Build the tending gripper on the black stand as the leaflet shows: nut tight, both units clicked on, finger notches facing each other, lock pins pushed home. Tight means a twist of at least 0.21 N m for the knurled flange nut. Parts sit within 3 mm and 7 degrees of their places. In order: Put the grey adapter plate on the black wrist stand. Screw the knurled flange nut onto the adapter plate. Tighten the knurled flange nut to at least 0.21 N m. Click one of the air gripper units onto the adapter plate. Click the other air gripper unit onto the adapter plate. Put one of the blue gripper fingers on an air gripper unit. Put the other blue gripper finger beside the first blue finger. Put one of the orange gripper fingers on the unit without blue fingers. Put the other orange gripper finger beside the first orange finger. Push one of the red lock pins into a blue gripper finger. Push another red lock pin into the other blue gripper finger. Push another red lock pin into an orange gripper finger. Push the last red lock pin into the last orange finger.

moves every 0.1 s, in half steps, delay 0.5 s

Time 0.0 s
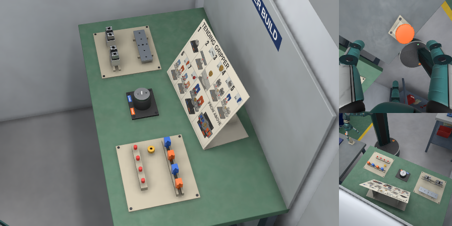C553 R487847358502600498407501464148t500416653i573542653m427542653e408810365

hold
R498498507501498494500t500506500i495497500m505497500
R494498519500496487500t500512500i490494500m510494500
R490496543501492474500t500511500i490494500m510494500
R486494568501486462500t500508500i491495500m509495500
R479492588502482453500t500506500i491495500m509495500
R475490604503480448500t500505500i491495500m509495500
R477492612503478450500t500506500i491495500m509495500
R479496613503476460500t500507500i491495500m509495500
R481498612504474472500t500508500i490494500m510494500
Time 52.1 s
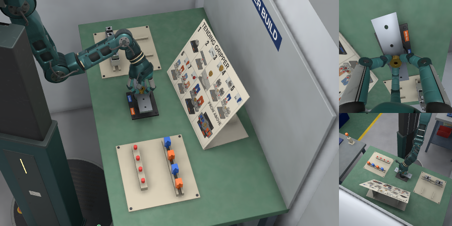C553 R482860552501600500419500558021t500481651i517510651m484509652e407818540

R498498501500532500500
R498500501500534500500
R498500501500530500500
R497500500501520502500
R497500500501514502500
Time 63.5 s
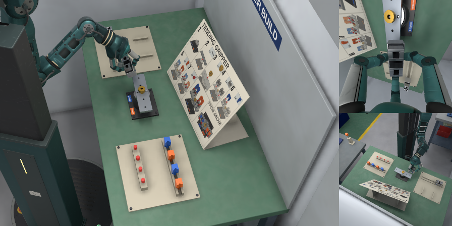C553 R470843565528595515408522532033t500475651i524514651m481511651e388820533

R515530476493500510500i462475471m534481475
R504520492i462475471m534481475
R499512498i462475471m534481475
Ri462474470m534481475
Ri462474470m534481475
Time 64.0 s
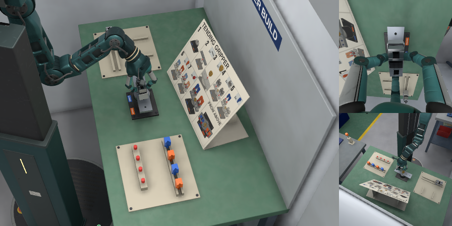C553 R484850542501600502405501530033t500475651i524514651m481511651e406819537

Ri462474470m534481475
Ri462474470m534481475
Ri462474470m534481475
Ri462474470m534481475
Ri462474470
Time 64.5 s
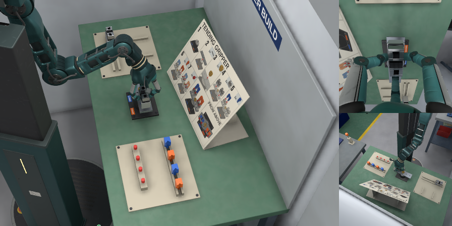C553 R484853540500600500404500530033t500475651i524514651m481511651e406819537

Ri462474470m534481476
Ri462474470m534481476
Ri462474470m534481476
R498496501t501532481i462474469m534481476
Rt501532481i462473469m533482476
R500498503t501532481i462473469m533482476
R500500503498502501500t501532481i462473469
R500500503t501532481i462473469m533482477
R499502506497502500500t501532481i462473469m533482477
R499504506497502500500t501532481i462473469m533482477
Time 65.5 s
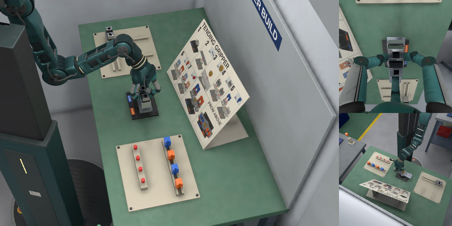C553 R484853541500600500404500530033t500475651i524514651m481511651e406819537

R500506503t501532481i462473469m533482477
R498508501500502500500t501532481i462473469m533482477
R498510501t501532481i462473468m533482477
R497518500t501532481i462473468m533482477
R497526500t501532481i462473469m532482477
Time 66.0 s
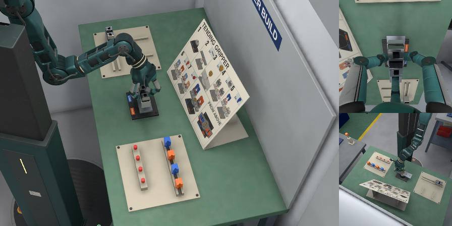C553 R484854542500600498405500531033t500475651i524514651m481511651e406819537

R497532500t500531483i461478472m536479472
R497538500
R497538500
R500518497t500530483m532481475
R500510497
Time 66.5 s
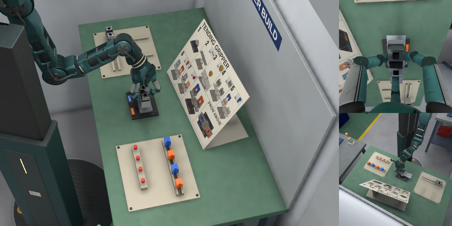C553 R484855542501600498405502532033t500475651i524514651m481511650e406819537

R500500497
R500494497
R500488497500500500500
R500486497
hold
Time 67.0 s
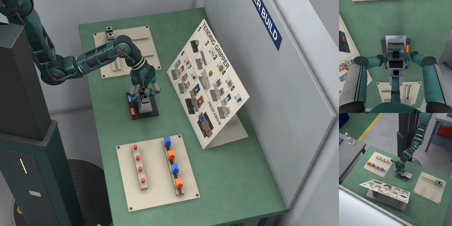C553 R484857542501600498405501532031t500475651i524514651m483510649e405819537

hold
R497496500500500500500
hold
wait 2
R497498500
hold
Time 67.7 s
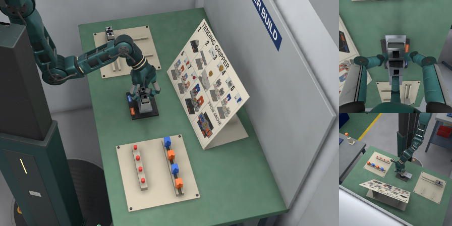C553 R484857542499600498405500532031t500475651i524514651m483510649e405819537

hold
hold
R499498498500500500500
hold
hold
hold
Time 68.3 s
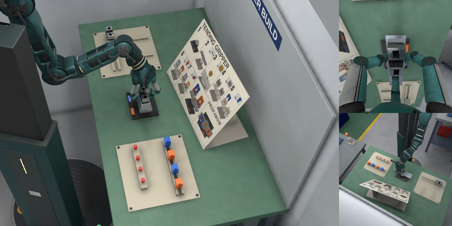C553 R484857542499600498405500532031t500475651i524514651m483510649e405819537

Rt500525487i467481479m527484481
Rt500510496i486492494m511493494
Rt500499500i500500501m500500501
R500500500t500499500i501500500m499500500
Rt500499500i501501500m499501500
Rt500499499i501501499m499501499
Rt500496500i503502500m495503500
Rt500494500i504502500m490506501
Rt500495501m491505502
R498500501t500498501i501501500m491505503
